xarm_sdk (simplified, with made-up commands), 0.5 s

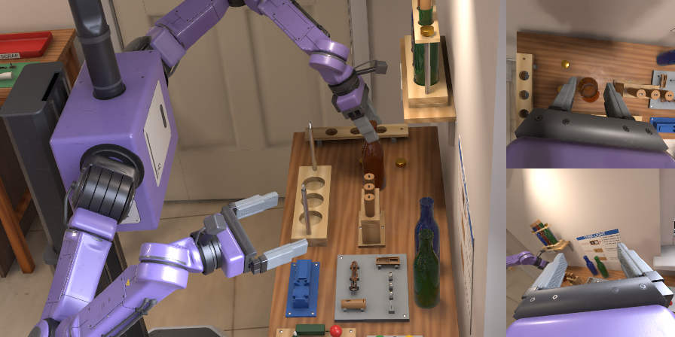R 423 -423 405, 87 49 -8, 45 -85 -26, 94. L 583 162 171, 41 -6 -91, -15 -99 0, 52. Base. Camera 552 -1442 1288, -13 79 -60, 99 6 -13
right.set_servo_cartesian([422.7, -422.8, 405.2, -106.5, -74.3, -44.9])
right.set_gripper_position(850)
left.set_servo_cartesian([582.8, 162.2, 171.3, -179.8, -24.5, -9.0])
left.set_gripper_position(474)
base.move(0.0, 0.0, 0.0)

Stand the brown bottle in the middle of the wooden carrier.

right.set_servo_cartesian([422.2, -422.7, 405.4, -106.4, -74.3, -45.0])
left.set_servo_cartesian([586.8, 162.1, 161.8, -179.9, -24.7, -9.0])
base.move(-0.1, 0.0, 0.0)
